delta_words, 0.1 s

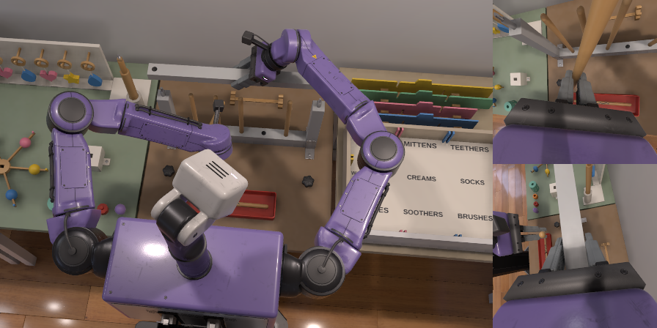R -28 1272 793, -67 74 5, 7 0 100, 39. L -115 1386 680, -16 84 52, 91 33 -24, 12. Base. Camera 1648, -1 92 39, 100 1 0

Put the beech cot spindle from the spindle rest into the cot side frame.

R up 1 tipaway 0 close 19 L right 73 down 30 away 12 tipaway 11 ccw 2 tipright 11 close 12 B500500500
